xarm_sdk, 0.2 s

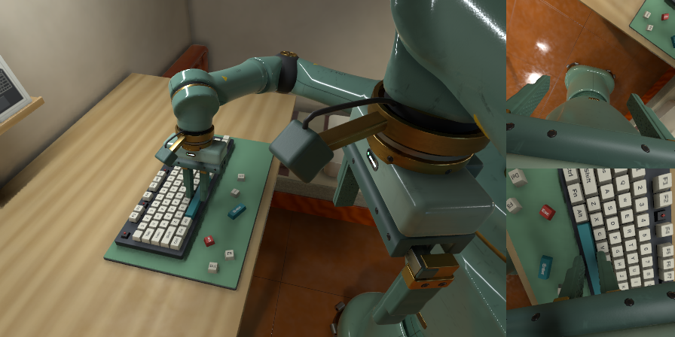R 602 -216 55, 6 16 -99, 96 -30 1, 19. L 411 76 292, 0 0 -100, 0 -100 0, 110. Base. Camera 533 227 537, -8 -72 -69, -100 8 3
right.set_servo_cartesian([601.8, -215.8, 54.6, 179.4, -9.8, 72.9])
right.set_gripper_position(148)
left.set_servo_cartesian([411.4, 75.8, 292.5, 180.0, 0.1, 0.0])
left.set_gripper_position(850)
base.move(0.0, 0.0, 0.0)

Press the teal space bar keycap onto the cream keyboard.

right.set_servo_cartesian([602.5, -215.8, 58.3, 179.4, -9.8, 72.9])
right.set_gripper_position(47)
left.set_servo_cartesian([411.3, 75.8, 292.5, 180.0, 0.0, 0.0])
base.move(0.2, -0.1, 0.0)
